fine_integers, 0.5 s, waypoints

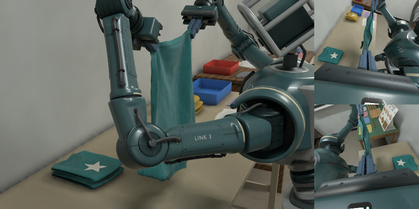R 345 -70 515, -1 84 -54, 100 0 -1, 3. L 349 206 514, -1 -84 -54, -100 1 0, 3. Base. Camera -92 1110 676, 40 -86 -30, -90 -43 0
34499,-6989,51474,-16132,-16128,-8776,324,34890,20597,51391,16028,-16175,8810,254,0,0,0

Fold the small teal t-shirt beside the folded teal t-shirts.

34529,-6999,51526,-16122,-16143,-8791,119,34932,20671,51441,15984,-16133,8814,169,2,-11,-1
